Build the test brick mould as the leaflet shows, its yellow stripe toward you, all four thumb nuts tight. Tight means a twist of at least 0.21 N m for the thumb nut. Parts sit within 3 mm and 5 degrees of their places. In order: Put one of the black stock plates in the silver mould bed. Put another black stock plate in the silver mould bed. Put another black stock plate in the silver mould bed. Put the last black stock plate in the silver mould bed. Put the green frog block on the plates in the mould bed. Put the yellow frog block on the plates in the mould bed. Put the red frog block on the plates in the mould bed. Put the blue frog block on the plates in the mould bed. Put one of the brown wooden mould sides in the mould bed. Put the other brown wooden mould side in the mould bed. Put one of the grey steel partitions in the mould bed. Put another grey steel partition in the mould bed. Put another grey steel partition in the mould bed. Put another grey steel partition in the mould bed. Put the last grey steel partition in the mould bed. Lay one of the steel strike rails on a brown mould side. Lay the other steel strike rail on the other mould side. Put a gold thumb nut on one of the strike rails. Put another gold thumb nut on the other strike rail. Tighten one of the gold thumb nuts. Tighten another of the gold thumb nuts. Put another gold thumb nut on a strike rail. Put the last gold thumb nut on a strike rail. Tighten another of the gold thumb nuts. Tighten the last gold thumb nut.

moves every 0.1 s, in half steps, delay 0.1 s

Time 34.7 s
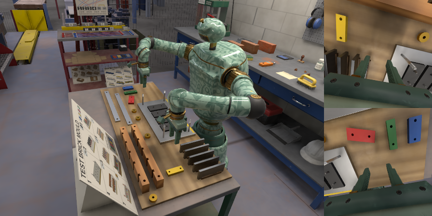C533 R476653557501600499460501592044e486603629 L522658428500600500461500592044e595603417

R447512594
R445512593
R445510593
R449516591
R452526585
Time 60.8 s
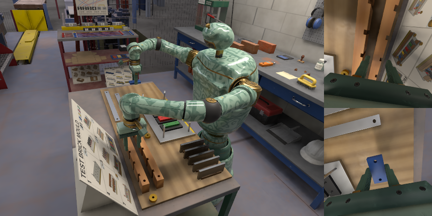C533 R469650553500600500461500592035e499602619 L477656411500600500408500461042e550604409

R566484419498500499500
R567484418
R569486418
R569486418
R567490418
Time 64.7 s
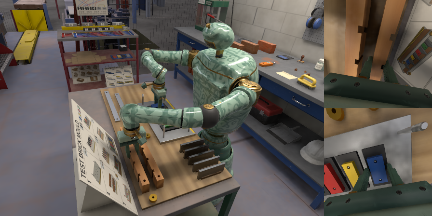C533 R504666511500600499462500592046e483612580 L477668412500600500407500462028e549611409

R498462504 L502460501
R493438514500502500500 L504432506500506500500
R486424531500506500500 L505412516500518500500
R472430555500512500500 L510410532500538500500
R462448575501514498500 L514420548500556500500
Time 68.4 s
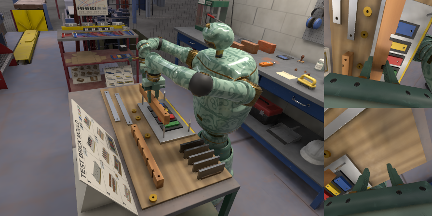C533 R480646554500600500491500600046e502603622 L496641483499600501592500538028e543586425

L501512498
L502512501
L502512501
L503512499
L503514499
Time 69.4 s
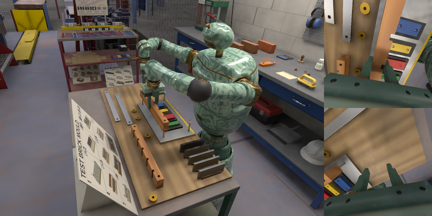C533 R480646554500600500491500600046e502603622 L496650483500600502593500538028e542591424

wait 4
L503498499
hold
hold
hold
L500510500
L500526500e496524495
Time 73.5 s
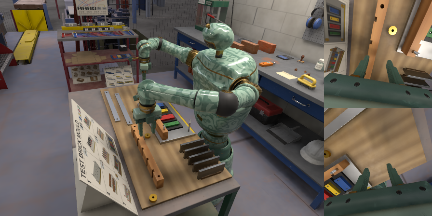C533 R480646554500600500491500600046e502603622 L491650422500600501592499538046e562593401

L499534472
L500520491
hold
hold
hold
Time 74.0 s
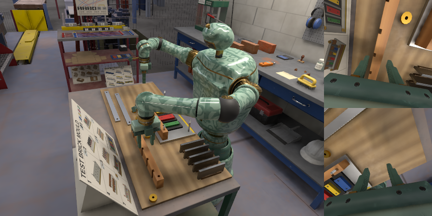C533 R480646554500600500491500600046e502603622 L491656416500600500592500538046e562596400

L498514504
L496530507500502500500
L497542505
L500544504
L501536503
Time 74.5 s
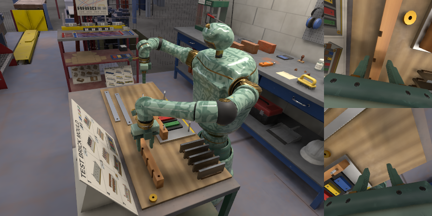C533 R480646554500600500491500600046e502603622 L490665417500600500593500538046e560600400

L500524500
hold
L502502501
hold
L502500501500500500474
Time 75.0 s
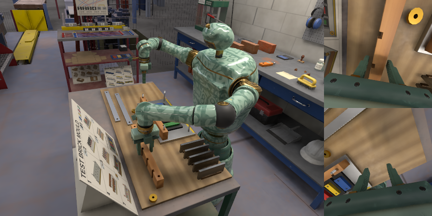C533 R480646554500600500491500600046e502603622 L490668417500600500593500538046e560602400

hold
L500498500
hold
L500488500
L502470501
L506444510500500500490
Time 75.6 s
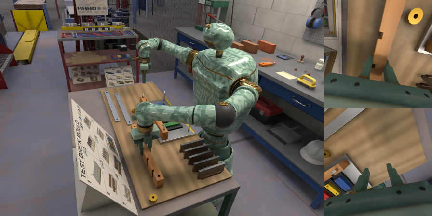C533 R480646554500600500491500600046e502603622 L490667417500600500593500538028e560601400

L514420525
L524414546
L533422567
L540438579
L545452588
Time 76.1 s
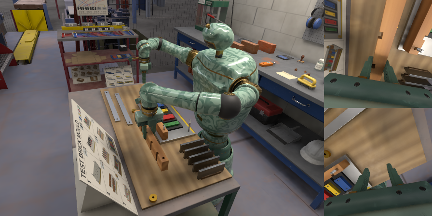C533 R480646554500600500491500600046e502603622 L496648428500600499593500538028e563590400

L546460594
L549466597500500500500
L551470598
L550472595
L549472597503500499500
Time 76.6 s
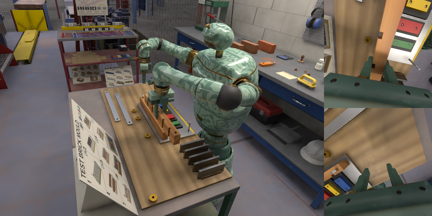C533 R480646554500600500491500600046e501603622 L508638454500600499592501538028e561584405

L551472598
L549472597500500500500
L549472597
L549480597
L551492598
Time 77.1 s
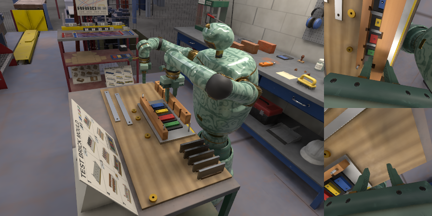C533 R480646554500600500491500600046e501603622 L521632480499600499592501539028e553579416

L544510585
L532534561
L519544537e469534520
L508540515
L503524504
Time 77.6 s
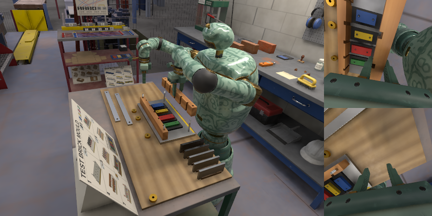C533 R480646554500600500491500600046e502602622 L530638496500600500592500538028e544584425

L502510501500498500500
hold
hold
L503502499500502500500
L501508498500504500500
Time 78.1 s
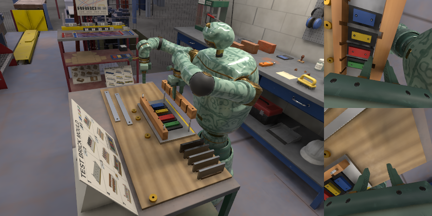C533 R480646554500600500491500600046e502602622 L530641497500600500592500539028e544585425

L501512498
L501512498
L500512500
L502514501
L502516501
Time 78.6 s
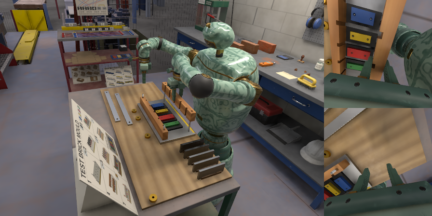C533 R480646554500600500491500600046e502602622 L529645496500600500593500538028e543588425

L503516499
L502514501
L500512500
L500508500
hold
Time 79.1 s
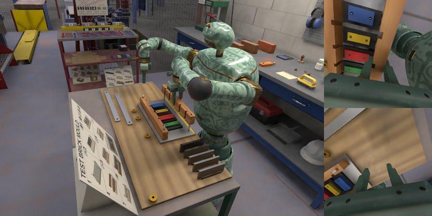C533 R480646554500600500491500600046e502602622 L529650496500600500593500538028e542590425

hold
hold
L502510501
L502526501
L503538499
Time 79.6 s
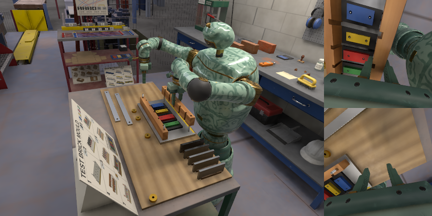C533 R480646554500600500491500600046e502602622 L530653496500600500593500538028e541592425

L503542499
L503538499
L502530501
L502520501
L503514499
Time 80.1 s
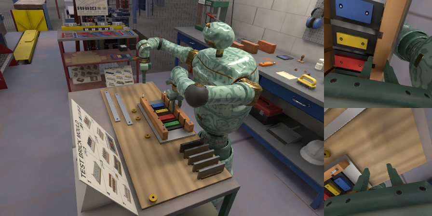C533 R480646554500600500491500600046e502602622 L530663496500600500593500538028e540598425

hold
hold
L502500501500500500515
L502500501500500500510
L500500500
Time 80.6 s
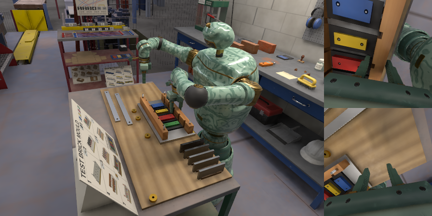C533 R480646554500600500491500600046e502602622 L530664496500600500593500538038e540598425

hold
L500496500
L502482501
R504498497 L502464501
R509500482 L501440498
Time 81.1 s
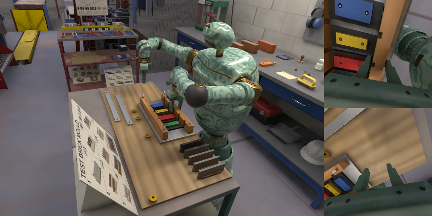C533 R481646554500600500491500600046e502602622 L530660496500600500593500538038e540596425

R517500464500496500500 L503420490
R526500437500492500500 L509424464500494500500
R534500416500492500500 L517440437500488500500
R540500404500492500500 L522460414501486498500
R542500400500490500482 L524478405501484498500
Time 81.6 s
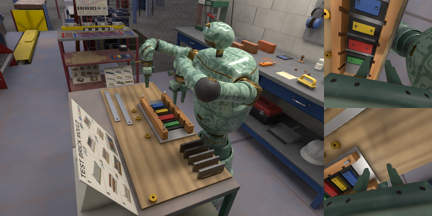C533 R488646536500600500485500599046e492601607 L532643484500600500590500544038e551586413

R543502399497490501500 L524490400500482500500
R542502400497490501500 L526494401498482499500
R540500399498490499500 L526494401498482499500
R541500398500490500500 L524496400498482499500
R543502399500490500500 L524498400498482499500
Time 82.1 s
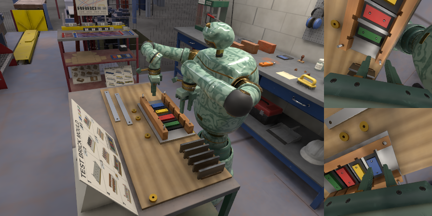C533 R499647509500600500476500597028e484601579 L539641457499600500581500558038e575588394

R543502399497490501500 L524496400498482499500
R542502400497490501500 L526496401498482499500
R540502399497490501500 L524496400498482499500
R540502401498490499500 L523498402498482499500
R540504401498490499500 L523498402498482499500
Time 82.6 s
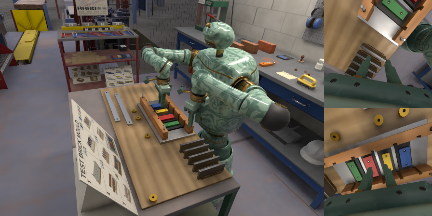C533 R511648481501600500467500594028e488600549 L545640430499600500570500571038e602594385

R538512405499490502500 L523508406498484499500
R534520416499492502500 L520520418498486499500
R522530444497494501500 L515528445498490499500
R510534471 L507532472
R502522492 L502522492498498499500
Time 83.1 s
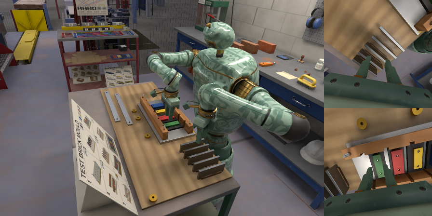C533 R519654463500600500461500592028e495603531 L549645412500600500562500578038e615601384

hold
R498500499
hold
hold
hold
hold
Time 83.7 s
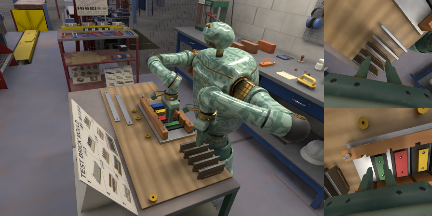C533 R519655463500600500461500592028e495604531 L549646412500600500562500579038e616601384

R501498503
hold
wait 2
B500502500
B498508500
B496515500
